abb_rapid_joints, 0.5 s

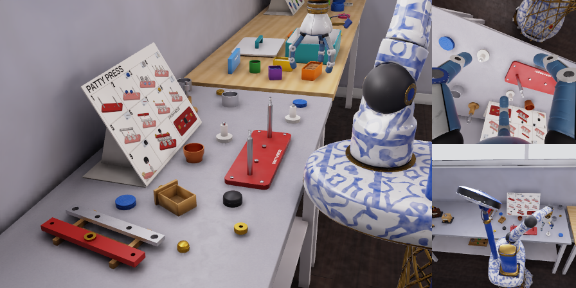R joints -61 -28 -102 110 -29 68 -110, 271 -327 220, 0 2 -100, 17 99 2, 106, tips 0 -64 147, 52 30 147, -52 30 147. Torso joints 576. Base. Camera 83 1106 669, 30 -84 -45, -95 -32 -3
MoveAbsJ [-60.9,-28.4,-101.7,109.9,-29.4,67.6,-110.2], vmax, fine, tool0;
g_MoveTo 106.2;
Set_thumb [0.0,-63.7,147.1];
Set_index [51.7,29.9,147.0];
Set_middle [-51.7,30.0,147.0];
Set_torso [575.8];
Set_base [0.0,0.0,0.0];

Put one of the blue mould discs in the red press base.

MoveAbsJ [-82.6,-48.2,-122.8,91.3,-43.4,65.3,-98.0], vmax, fine, tool0;
g_MoveTo 80.6;
Set_thumb [0.0,-48.9,147.1];
Set_index [40.7,23.4,147.0];
Set_middle [-40.6,23.5,147.0];
